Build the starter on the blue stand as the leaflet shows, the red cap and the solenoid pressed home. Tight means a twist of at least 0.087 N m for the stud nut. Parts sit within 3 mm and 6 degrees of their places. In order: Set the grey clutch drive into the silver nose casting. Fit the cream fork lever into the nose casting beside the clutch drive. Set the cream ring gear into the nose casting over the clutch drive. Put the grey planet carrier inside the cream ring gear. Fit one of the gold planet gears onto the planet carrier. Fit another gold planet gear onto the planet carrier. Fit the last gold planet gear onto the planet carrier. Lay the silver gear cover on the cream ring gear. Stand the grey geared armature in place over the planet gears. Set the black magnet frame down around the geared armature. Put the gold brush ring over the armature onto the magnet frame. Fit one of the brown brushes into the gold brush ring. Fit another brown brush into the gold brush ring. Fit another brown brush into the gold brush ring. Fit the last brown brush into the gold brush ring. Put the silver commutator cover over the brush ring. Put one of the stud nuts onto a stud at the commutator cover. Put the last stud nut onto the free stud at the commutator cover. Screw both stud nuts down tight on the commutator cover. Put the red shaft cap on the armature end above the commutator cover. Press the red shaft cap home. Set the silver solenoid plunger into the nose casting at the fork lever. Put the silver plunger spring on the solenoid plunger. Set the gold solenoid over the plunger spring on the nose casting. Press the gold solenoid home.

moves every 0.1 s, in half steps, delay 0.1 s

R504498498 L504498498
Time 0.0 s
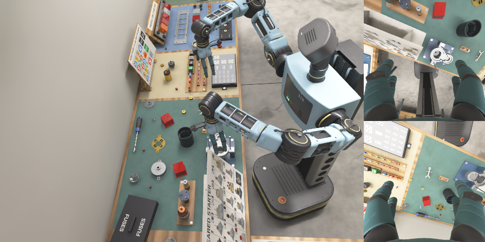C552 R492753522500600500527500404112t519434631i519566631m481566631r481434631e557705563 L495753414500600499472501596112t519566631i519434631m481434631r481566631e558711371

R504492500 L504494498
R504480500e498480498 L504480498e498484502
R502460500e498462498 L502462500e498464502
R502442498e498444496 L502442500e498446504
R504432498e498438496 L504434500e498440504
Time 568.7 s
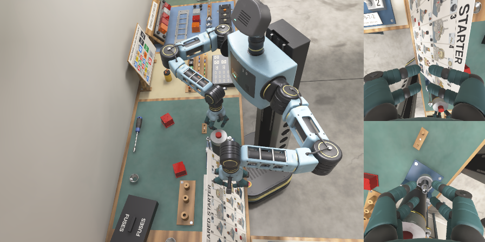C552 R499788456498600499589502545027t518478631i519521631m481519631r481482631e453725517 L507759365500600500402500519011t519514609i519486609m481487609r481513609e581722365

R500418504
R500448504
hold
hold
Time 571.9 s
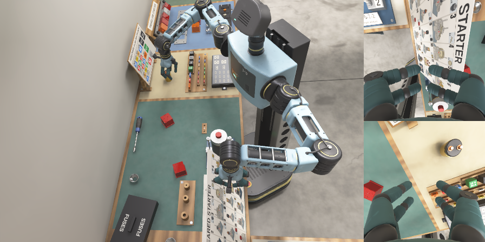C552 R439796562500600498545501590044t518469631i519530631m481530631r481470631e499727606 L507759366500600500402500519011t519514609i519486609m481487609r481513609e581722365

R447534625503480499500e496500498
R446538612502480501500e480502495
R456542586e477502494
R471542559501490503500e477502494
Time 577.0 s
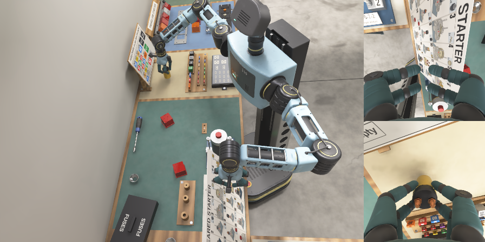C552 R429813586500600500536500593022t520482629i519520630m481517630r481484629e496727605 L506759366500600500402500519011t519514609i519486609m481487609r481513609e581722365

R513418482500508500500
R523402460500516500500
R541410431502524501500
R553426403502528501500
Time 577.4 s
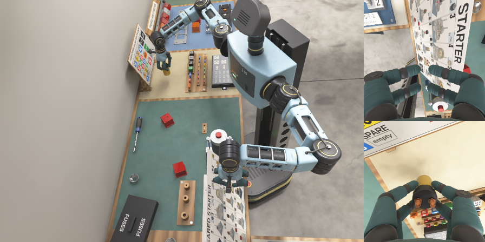C552 R430803584500600500539500592022t520482629i519520630m481517630r481484629e500727606 L506759366500600500402500519011t519514609i519486609m481487609r481513609e581722365

R556444383500530500500
R551454371500530500500
R532460363499530497500
R514460359499532497500i501449453m501452457r501547458
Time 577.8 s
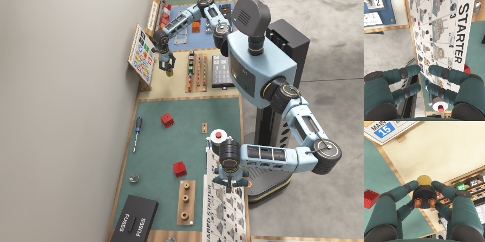C552 R437793568500600501553499585022t520482629i519520630m481517629r481484629e502726606 L506759366500600500402500519011t519514609i519486609m481487609r481513609e581722365

R503462356499532497500
R498462356500532500500
R503462356500530500500
R510462355499530502500
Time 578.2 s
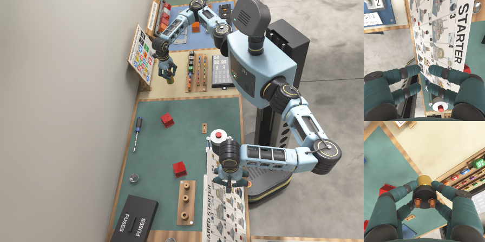C552 R438787546501600501566498575022t520482629i519520630m481517630r481484629e489727602 L506759366500600499402500519011t519514609i519486609m481487609r481513609e581722365

R520462357498530499500e399494427 Le497500501
R528462359498530499500e404488421
R539460364498532499500e411484415
R549460366500532500500e417480407
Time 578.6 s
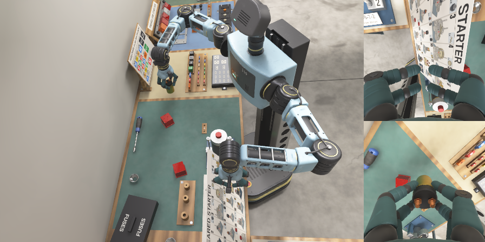C552 R440782523501600501578498563022t520482629i519520630m481517630r481484629e473727591 L506759365500600499402500519011t519514609i519486609m481487609r481513609e581722365

R558460368500532500500
R568462373500530500500i501449452m501452457r501547458
R576462379498530499500i501449452m501452457r501547458
R584462385498530499500i501449452m501452457r501547458
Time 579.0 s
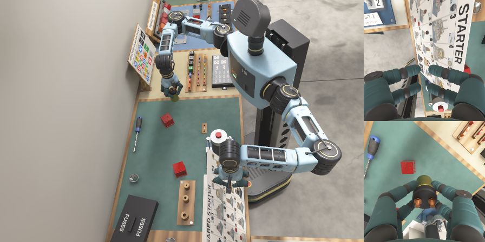C552 R448776502502600502588498548022t520482629i519520630m481517630r481484629e460724576 L506759365500600500402500519011t519514609i519486609m481487609r481513609e581722365

R592462391498530499500i501449452m501452457r501547458
R601462397498530499500i501449452m501452457r501547458
R608462404498530499500i501449452m501452457r501547458
R614462411498532499500i501449452m501452457r501547458
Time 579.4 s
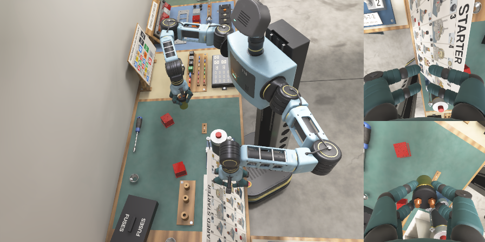C552 R461771484502600502594498533022t520482629i519520630m481517630r481484629e452720559 L506759365500600500402500519011t519514609i519486609m481487609r481513609e581722365

R618462420498532499500i501449452m501452457r502547458
R622462426498532499500i501449452m502452457r502547458
R623462429498530499500i501449452m502452457r502547458e511460382
R622466426499530497500i501449452m502452457r502547459e520458379
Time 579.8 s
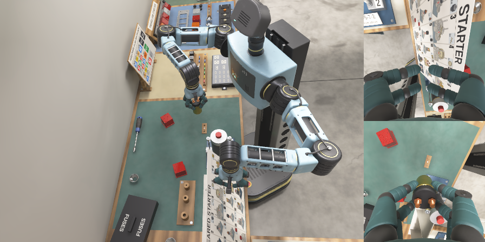C552 R479765470501600501599498517022t520482629i519520630m481517630r481484629e450716540 L506759365500600500402500519011t519514609i519486609m481487609r481513609e581722365

R608488420499530497500i501449452m502452457r502547459
R588516415497530497500i501449452m502452457r502547459
R559562435497522497500i502449452m502452457r502547459
R532600460i502449452m502452457r502547459
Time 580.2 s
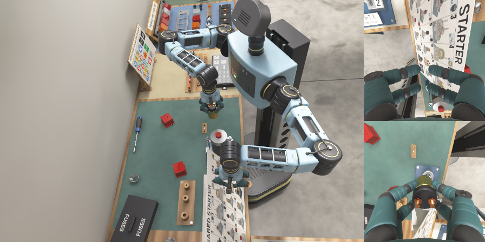C552 R497763457502600501600498500022t520482629i519520630m481517630r481484629e454710520 L507759365500600500402500519011t519514609i519486609m481487609r481513609e581721365

R512620484498506499500i502449452m502452457r502547459
R503620497i502449452m502452457r502547459
R501600503i502449451m502452457r502547458
R501576503i502449451m502452457r502547458
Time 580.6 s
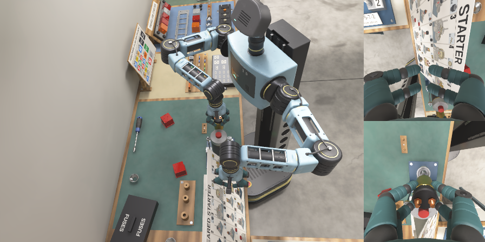C552 R501779451503600501600497494022t520482629i519520630m481517630r481484629e455717513 L506759365500600500402500519011t519514609i519486609m481487609r481513609e581721365

R501546503i502449451m502452457r502547458
R501522503i502449451m502452457r502547458
Ri502449451m502452457r502547459
Ri502449451m502452457r502547459
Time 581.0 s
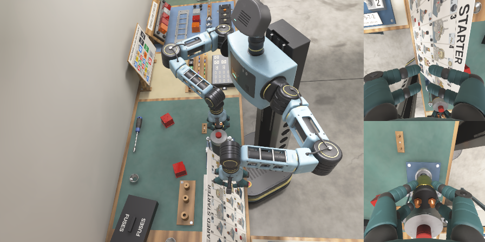C552 R501790451503600500600497494022t520482629i519520630m481517630r481484629e455722512 L507759365500600500402500519011t519514609i519486609m481487609r481513609e581721365

Ri502449451m502452457r502547459
Ri502449451m502452457r502547459
Ri502449451m502452457r502547459
Ri502449451m502452457r502547459
R500496504i502449451m502452457r502547459
Ri502449451m502452457r502547459
Ri502449451m502452457r502547459
R502498505i502449451m502452457r502547459
Ri502449451m502452457r502547459
Ri502449451m502452457r503547459
R501496503i502449451m502452457r503547459
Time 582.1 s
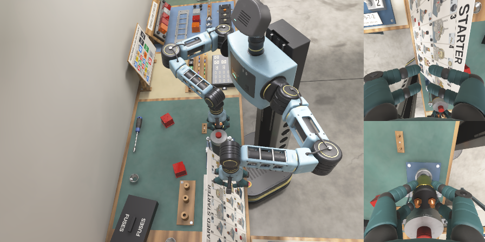C552 R501790452503600500600497494022t520482629i519520630m481517630r481484629e455722513 L506759365500600500402500519011t519514609i519486609m481487609r481513609e581721365

R501498503i502449451m503452457r503547459
R501502503i502449450m503452457r503547459
R501508503t497535478i502449450m503452457r503547459
R501510503i502449450m503452457r503547459
R501512503i502450450m503452457r503547459
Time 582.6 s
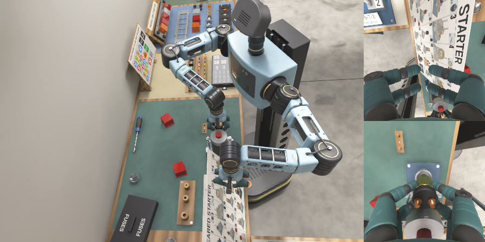C552 R501791452503600500600497494022t519481629i519520630m481517630r481484629e455722512 L506759365500600500402500519011t519514609i519486609m481487609r481513609e581721365

R501510503i502450450m503452457r503547459
R503512503i502450450m503452457r503547459
R503510503i502450450m503452457r503547459
R503512503i502450450m503452457r503547459
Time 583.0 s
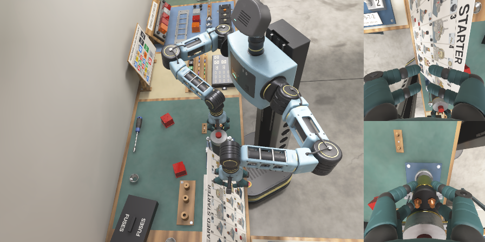C552 R501793452503600500600497494022t519481629i519520630m481517630r481484629e455723512 L506759365500600500402500519011t519514609i519486609m481487609r481513609e581721365

R501512503i502450450m503452457r503547459
R501512503i502450450m503452457r503547459
R501510503i502450450m503452457r503547459
R501510503i502450450m503452457r503547459
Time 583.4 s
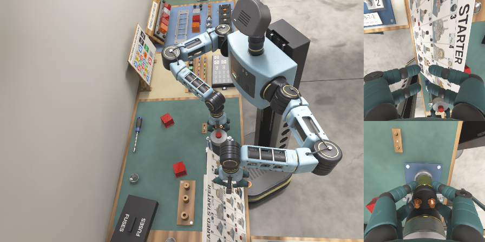C552 R501796452503600500600497494022t519481629i519520630m481517630r481484629e455724512 L506759365500600500402500519011t519514609i519486609m481487609r481513609e581721365

R501510503i502450450m503452457r503547459
R501512503i502450450m503452457r503547459
R501512503i502450450m503452457r503547459
R501512503i502450450m503452457r503547459
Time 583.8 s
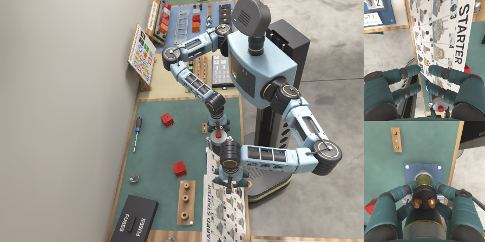C552 R501798452503600500600497494022t519481629i519520630m481517630r481484629e455725512 L506759365500600500402500519011t519514609i519486609m481487609r481513609e581721365

R501512503i502450450m503452457r503547459
R501508503t499535478i502450450m503452457r503547460
Ri502450450m503452457r503547459
Ri502450450m503452457r503547459
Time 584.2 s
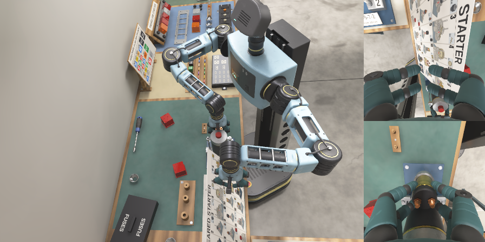C552 R501801452503600500600497494022t519481629i519520630m481517629r481484629e455727511 L506759365500600500402500519011t519514609i519486609m481487609r481513609e581721365

Ri502450450m503453457r503547459
Ri502450450m503453458r503547460
Ri502450450m503453458r503547460
R501498503i502450450m503453458r503547460
R501500503i502450450m503453458r503547460
R501504503i502450450m503453458r503547460
R501508503t498535478i502450450m503453458r503547460
R501512503i502450450m503453458r503547460
R500514504i503450450m503453458r503547460
R500518504i503450450m503453458r503547460
